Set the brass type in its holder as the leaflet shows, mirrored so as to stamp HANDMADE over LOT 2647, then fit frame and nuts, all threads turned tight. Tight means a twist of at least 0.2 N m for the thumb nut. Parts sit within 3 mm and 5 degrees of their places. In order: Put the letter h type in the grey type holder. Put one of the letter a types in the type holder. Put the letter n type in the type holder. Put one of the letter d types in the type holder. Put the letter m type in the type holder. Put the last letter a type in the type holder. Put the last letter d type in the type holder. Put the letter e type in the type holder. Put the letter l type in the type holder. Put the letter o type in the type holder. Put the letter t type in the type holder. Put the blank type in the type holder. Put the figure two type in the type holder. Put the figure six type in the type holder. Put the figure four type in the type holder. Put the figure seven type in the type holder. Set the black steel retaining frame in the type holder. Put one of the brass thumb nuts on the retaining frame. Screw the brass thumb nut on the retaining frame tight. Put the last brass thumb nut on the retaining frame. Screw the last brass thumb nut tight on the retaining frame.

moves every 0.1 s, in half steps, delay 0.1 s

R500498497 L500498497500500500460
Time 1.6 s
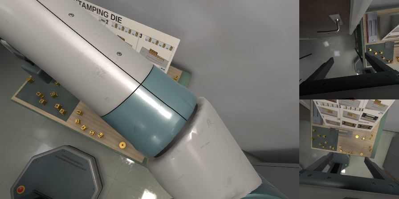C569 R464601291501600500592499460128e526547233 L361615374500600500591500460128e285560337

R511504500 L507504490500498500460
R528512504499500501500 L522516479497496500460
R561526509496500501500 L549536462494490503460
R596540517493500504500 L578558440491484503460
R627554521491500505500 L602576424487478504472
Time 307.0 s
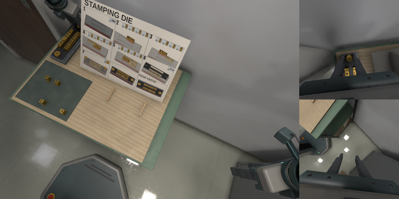C569 R585631241500600500598500518050e588574156 L430668404510596527594500466032e359580332

L497498497501408499500
L496498499500448500468
L497498497500510500500
L499498499500566500500e469506498
L499498499500602500500
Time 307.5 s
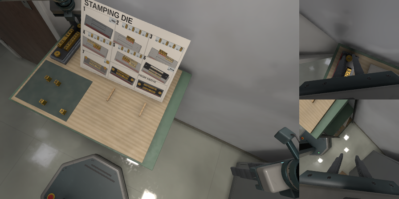C569 R586631241500600500598500518050e588574156 L430668404499596529600500506025e367579333

L499498499500614500500
L499498499500614500500
L499498499503612500500e476522497
L499498499503612500500
L499498499503608500500
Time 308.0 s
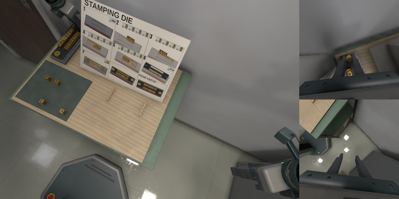C569 R585631241500600500598500518050e588573156 L431668404521596520571500430025e357582332

L497498497501582499500
L497498497501550499500
hold
hold
hold
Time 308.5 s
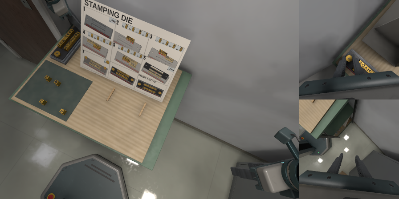C569 R586631241500600500598500518050e588573156 L431668404527596512542500409025e358585332

hold
L497498500500468500510
L496498502500434500507
L496498502500406500500e500474500
L497498500500394500500
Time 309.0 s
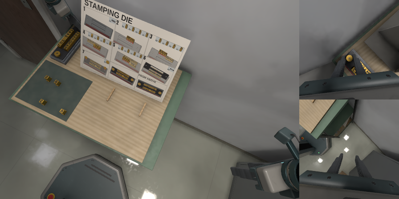C569 R585631241500600500598500518050e588573156 L430668404524596517558500419032e357585332

L499498499500390500500
L497498497500386500500e547478508
L497498497500380500500
L497498497501378499500e572486507
L496498499501406499500
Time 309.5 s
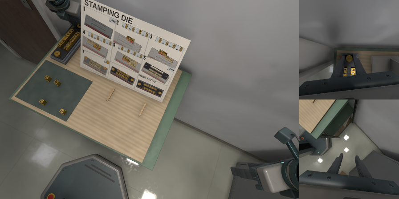C569 R585631241500600500598500518050e588574156 L430668404503596529600500491032e364579333

L497498497501448499468
L496498499500512500500
L499498499500568500500
L499498499500602500500e452512496
L499498499500614500500
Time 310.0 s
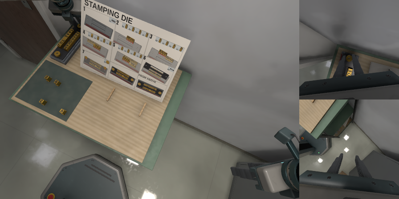C569 R586631241500600500598500518050e588574156 L430668404503596529600500492023e365579333

L499498499501612501500
L499498499503600500500
L499498499503584500500
L497498497501556499500
hold
